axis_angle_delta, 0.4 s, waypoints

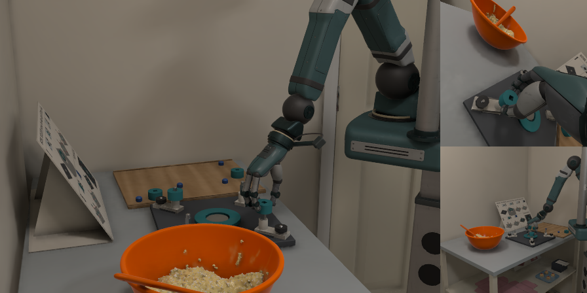R 239 445 93, -2 2 -100, 44 90 1, 33, tips 16 21 125, 24 70 125, 6 69 125. Base. Camera -313 1591 606, 48 -83 -28, -86 -50 0

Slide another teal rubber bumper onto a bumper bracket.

position: -0.1 0.1 -0.3; rotation: -0.22 -0.52 0.83 13.8; gripper: 1.8; thumb: -0.2 0.7 -0.1; index: 0.0 -0.3 -0.1; middle: 0.0 -0.2 0.0
base: 0.0 0.0 0.0
